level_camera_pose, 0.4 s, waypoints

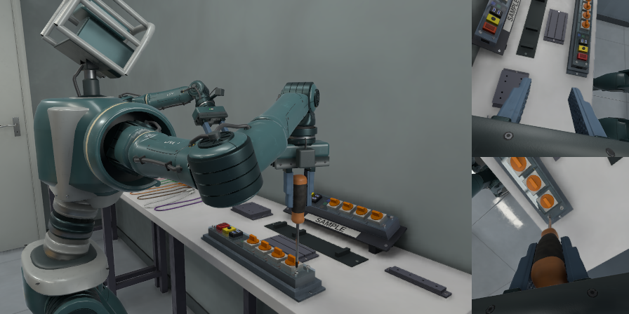R 126 229 729, 1 100 0, 98 -1 19, 29. L -55 166 1231, 37 75 -55, -83 0 -56, 50. Base. Camera 1288, 0 18 98, 100 1 0
R532557432501600500598499519029 L486542558537575445417500444050 B500500500

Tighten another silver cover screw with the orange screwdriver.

R531557432500600501543499590000
